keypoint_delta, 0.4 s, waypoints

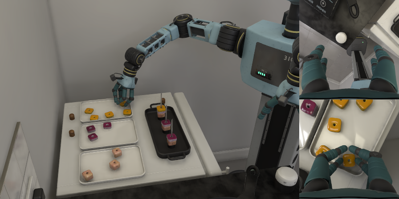R -144 809 1188, -33 91 -24, -58 0 82, 2, tips 19 -11 128, 19 7 126, -19 22 130, -19 -23 130. L 380 553 700, 0 100 0, -71 0 70, 112, tips 19 66 131, 19 -66 131, -19 -66 131, -19 66 131. Base. Camera 837, -1 56 83, 100 1 0

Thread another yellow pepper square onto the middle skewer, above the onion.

R517462481495500507502500500t500501500i500499500m500486496r500515496 L499500501 B500500500
